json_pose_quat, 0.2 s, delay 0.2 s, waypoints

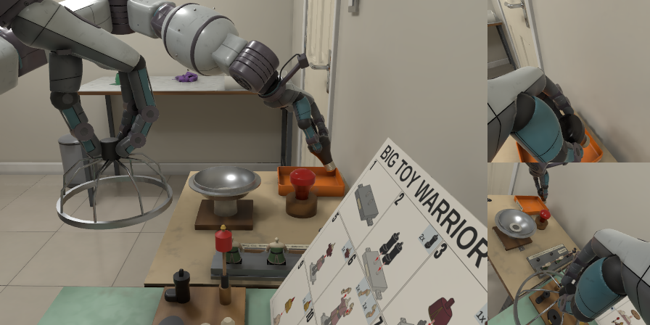R 522 78 270, 1 0 -100, 76 65 1, 14, tips 22 39 153, 30 75 155, 6 72 155. L 755 595 130, 49 -5 -87, -9 -100 1, 47, tips 21 -22 153, 30 -90 155, 6 -90 154. Camera 803 -352 416, -23 91 -34, 97 24 -1
{"right": {"position": [0.522, 0.078, 0.270], "rotation": [0.002, 0.421, 0.907, 0.002], "gripper": 0.014, "thumb": [0.022, 0.039, 0.153], "index": [0.030, 0.075, 0.155], "middle": [0.006, 0.072, 0.155]}, "left": {"position": [0.755, 0.595, 0.130], "rotation": [0.016, 0.966, -0.043, 0.254], "gripper": 0.047, "thumb": [0.021, -0.022, 0.153], "index": [0.030, -0.090, 0.155], "middle": [0.006, -0.090, 0.154]}}

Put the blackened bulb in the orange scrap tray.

{"right": {"position": [0.523, 0.078, 0.269], "rotation": [0.001, 0.424, 0.905, 0.003], "gripper": 0.000, "thumb": [0.023, 0.053, 0.149], "index": [0.029, 0.064, 0.152], "middle": [0.006, 0.069, 0.153]}, "left": {"position": [0.754, 0.600, 0.120], "rotation": [0.016, 0.966, -0.042, 0.256], "gripper": 0.033, "thumb": [0.023, -0.038, 0.151], "index": [0.029, -0.078, 0.153], "middle": [0.006, -0.083, 0.153]}}
